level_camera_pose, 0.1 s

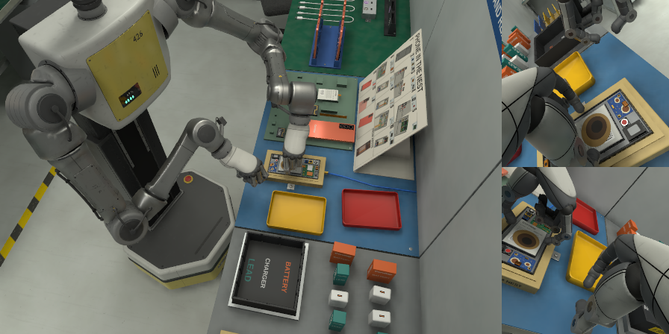R -52 985 629, 10 99 -4, 91 -11 -40, 9, tips 17 33 122, 18 69 123, 7 47 80, -11 43 71. L 69 1017 711, 0 100 2, 21 -2 98, 35, tips 14 -15 126, 16 -86 127, 7 -47 80, -11 -43 71. Base. Camera 1860, -5 82 57, 100 6 0
R487746407510599496591489460009t500500500i500500500m500500500r500500500 L517754428500600502521498598035t500500500i500500500m500500500r500500500 B500500500

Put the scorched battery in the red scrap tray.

L517755428m500500501
